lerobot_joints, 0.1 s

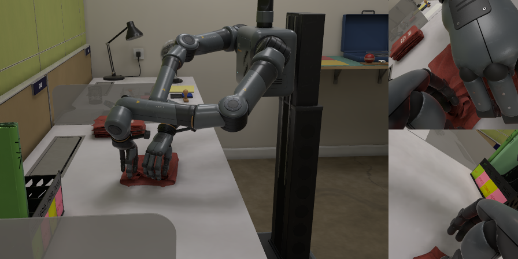R joints 96 -5 -111 54 -94 19 -142, 476 299 797, 5 7 -100, 56 83 9, 35, tips 17 21 124, 26 72 125, 6 73 125, -15 72 121. L joints 35 44 -26 76 85 -88 -79, 575 273 799, 1 7 -100, 14 99 7, 35, tips 17 -21 124, 26 -73 124, 6 -72 124, -15 -73 121. Torso joints 634. Base. Camera 541 1663 1364, -13 -95 -29, -99 13 0
{"right_j1.pos": 95.9, "right_j2.pos": -4.8, "right_j3.pos": -111.3, "right_j4.pos": 53.6, "right_j5.pos": -94.2, "right_j6.pos": 19.4, "right_j7.pos": -142.2, "right_grip.pos": 36, "right_thumb_x.pos": 16.8, "right_thumb_y.pos": 21.2, "right_thumb_z.pos": 123.6, "right_index_x.pos": 25.9, "right_index_y.pos": 72.4, "right_index_z.pos": 124.5, "right_middle_x.pos": 5.6, "right_middle_y.pos": 72.6, "right_middle_z.pos": 124.7, "right_ring_x.pos": -14.9, "right_ring_y.pos": 72.4, "right_ring_z.pos": 121.1, "left_j1.pos": 35.0, "left_j2.pos": 44.2, "left_j3.pos": -26.2, "left_j4.pos": 76.4, "left_j5.pos": 85.4, "left_j6.pos": -88.4, "left_j7.pos": -78.7, "left_grip.pos": 36, "left_thumb_x.pos": 16.8, "left_thumb_y.pos": -21.2, "left_thumb_z.pos": 123.6, "left_index_x.pos": 25.9, "left_index_y.pos": -72.7, "left_index_z.pos": 124.3, "left_middle_x.pos": 5.6, "left_middle_y.pos": -72.5, "left_middle_z.pos": 124.4, "left_ring_x.pos": -14.9, "left_ring_y.pos": -72.8, "left_ring_z.pos": 120.9, "t1.pos": 633.7, "forward.pos": 0.0, "left.pos": 0.0, "turn_left.pos": 0.0}

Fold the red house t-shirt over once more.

{"right_j1.pos": 94.6, "right_j2.pos": -3.4, "right_j3.pos": -107.0, "right_j4.pos": 54.7, "right_j5.pos": -98.8, "right_j6.pos": 22.0, "right_j7.pos": -141.7, "right_grip.pos": 37, "right_thumb_x.pos": 16.9, "right_thumb_y.pos": 20.9, "right_thumb_z.pos": 123.7, "right_index_x.pos": 26.2, "right_index_y.pos": 72.5, "right_index_z.pos": 124.5, "right_middle_x.pos": 5.6, "right_middle_y.pos": 72.7, "right_middle_z.pos": 124.7, "right_ring_x.pos": -15.2, "right_ring_y.pos": 72.5, "right_ring_z.pos": 121.1, "left_j1.pos": 35.6, "left_j2.pos": 45.9, "left_j3.pos": -26.6, "left_j4.pos": 77.3, "left_j5.pos": 86.5, "left_j6.pos": -88.7, "left_j7.pos": -78.2, "left_grip.pos": 37, "left_thumb_x.pos": 16.9, "left_thumb_y.pos": -21.8, "left_thumb_z.pos": 123.6, "left_index_x.pos": 26.2, "left_index_y.pos": -72.7, "left_index_z.pos": 124.3, "left_middle_x.pos": 5.6, "left_middle_y.pos": -72.6, "left_middle_z.pos": 124.4, "left_ring_x.pos": -15.2, "left_ring_y.pos": -72.1, "left_ring_z.pos": 120.8, "t1.pos": 633.7, "forward.pos": 0.0, "left.pos": 0.0, "turn_left.pos": 0.0}
